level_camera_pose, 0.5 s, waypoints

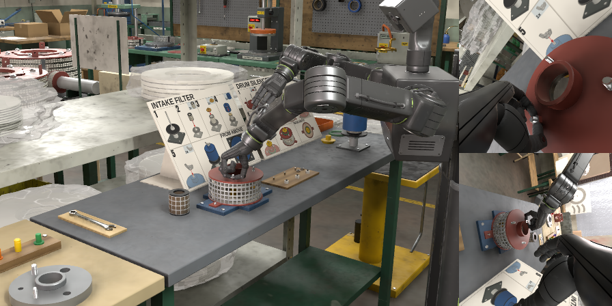R 108 382 1814, -52 84 15, -27 0 -96, 72, tips 13 -3 104, 18 82 105, 4 81 105, -11 82 102, -23 82 89. L 12 532 1556, -4 98 -18, 95 -2 -31, 2, tips 13 -28 90, 15 -50 91, 6 -37 56, -8 -34 50, -17 -34 46. Base. Camera 614, 0 28 96, 100 -1 0
R527596704448584515473500404072t500500500i500500500m500500500r500500500l500500500 L503633639496598482595498469002t500500500i500500500m500500500r500500500l500500500 B500500500

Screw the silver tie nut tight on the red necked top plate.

Rt500499500i500500499m500501500r500499500 L503633639499598481600500494005t500503500i500499500m500500501r500500501l500500501
